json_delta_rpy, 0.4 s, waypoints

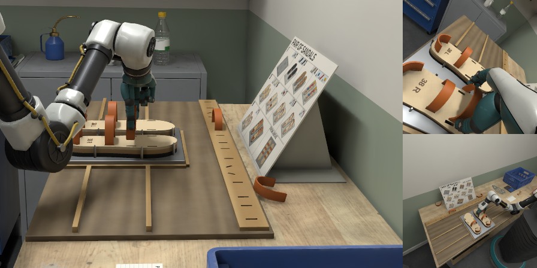R 506 -207 107, 1 0 -100, 87 49 0, 72, tips 15 4 124, 23 91 126, 6 91 125, -10 42 56, -22 42 51. Base. Camera -787 -993 525, 87 41 -29, 43 -90 3

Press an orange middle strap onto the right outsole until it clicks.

{"arm": {"position": {"x": -0.6, "y": 1.1, "z": -3.5}, "rotation": {"roll": -0.2, "pitch": 0.5, "yaw": 0.9}, "grip": 0.61, "thumb": {"thumb_x": 1.3, "thumb_y": 23.0, "thumb_z": -0.9}, "index": {"index_x": -0.7, "index_y": -9.2, "index_z": 0.4}, "middle": {"middle_x": -0.1, "middle_y": -13.2, "middle_z": -1.2}, "ring": {"ring_x": -0.5, "ring_y": -0.5, "ring_z": 0.6}, "little": {"little_x": 0.4, "little_y": 0.0, "little_z": -0.1}}, "base": {"forward": -0.4, "left": 0.1, "turn_left": -0.1}}
